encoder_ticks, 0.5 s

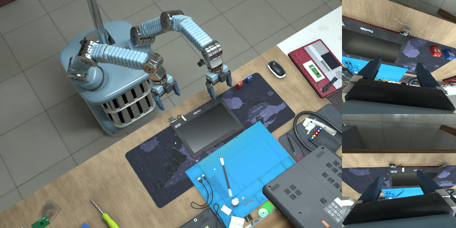R joints -47 34 -11 59 -20 77 24, 564 49 878, 42 9 -90, -21 98 0, 93. L joints -9 29 0 49 -24 78 8, 654 276 880, 45 4 -89, -8 100 0, 93. Torso joints 250. Camera 1147 -345 2291, -34 23 -91, 56 83 1
1519,2434,1925,2716,1816,2921,2325,93,1950,2372,2046,2602,1772,2938,2137,93,250

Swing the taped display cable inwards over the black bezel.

1511,2387,1929,2748,1818,2946,2314,94,1937,2354,2049,2595,1775,2995,2130,94,250
